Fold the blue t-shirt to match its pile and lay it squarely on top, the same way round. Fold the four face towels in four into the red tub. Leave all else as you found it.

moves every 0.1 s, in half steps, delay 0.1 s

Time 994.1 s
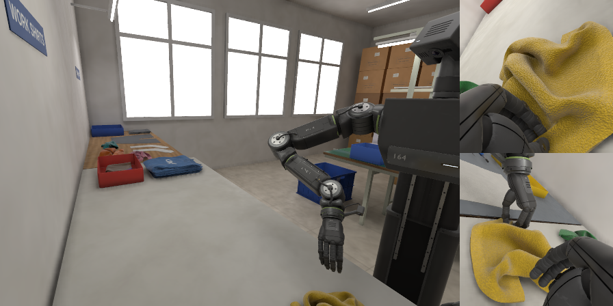C513 R578607382506597477454483413042t513512604i518567605m503567605r489567602l477569592e556544477 L577622329500600500576500435002t514463601i517449604m503448604r489452602l477450592e653535313

Li500510497r500501500e461458512
Le461462515
Le462466516
R502496504497504497500 L503500497m501505499
R502492507491512495500
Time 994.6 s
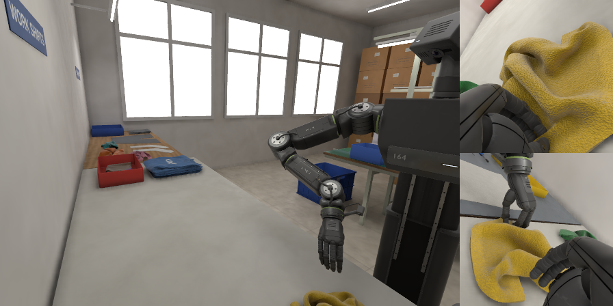C513 R578607382506597477454482413042t513512604i518567605m503567605r489567602l477569592e556544477 L577622329500600500576500435002t514463601i517449605m503448604r489453602l477451592e646527315

R502488510489516492500 L504502498t501489496l500501500
R502486513487520490500 Lr500501500
R502486513487520490500 Li500511496
R502486513487520490500 L503500500t500489495m500505498
R502488513487520490500 L504486501501498501500r500501500
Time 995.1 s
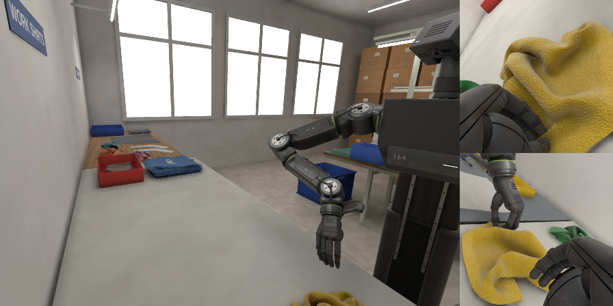C513 R578605384509594468442479422042t513512604i518567605m503567605r489567602l477569592e558546482 L577622329500600500576500435002t515463602i518449605m504449605r489454602l477452592e646527316

R502488513487520490500 L504470501503496503500
R500488511486520492500 L503456503504494504500
R503488511486520492500 L502448504504494507500
R502488513486520492500 L502444504504494507500
R502488513487520490500 L502444507504494507500
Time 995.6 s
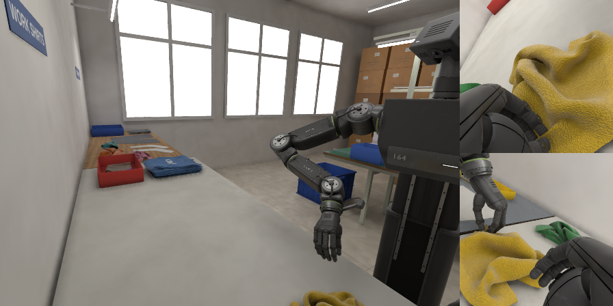C513 R578602386509591459431476432042t513512604i518567605m503567605r489567602l477569592e561547487 L577616329497600502578504437002t515463602i518449605m503449605r489454602l477452592e649521312

R502490513487520490500 L500444506506494506500
R502490513487520490500 L502446507506494506500
R502492513487520490500 L502444507506492506500
R502490513487520490500e509504508 L502444510504490507500
R503492511487520490500e507504507 L500442514506488508500
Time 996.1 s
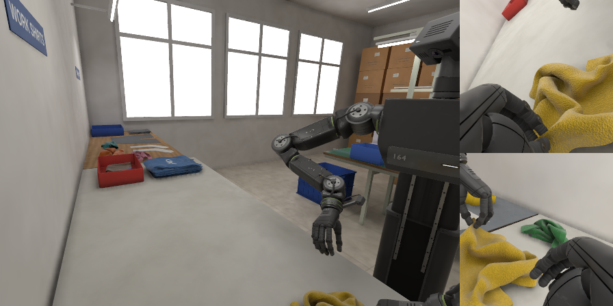C513 R578600388509585449419476446042t513512604i518567605m503567605r489567602l477569592e564549490 L577603331492600505581509442002t514463602i518449605m503449605r489454602l477452592e653513310

R503492511487520490500 L500442517506486508500t500489495
R503492511486520492500 L499442521506486508500
R502492513486522492500 L498442523504486510500
R502492513486522492500 L496442527504486510500
R502492513487520490500 L496442527504486510500
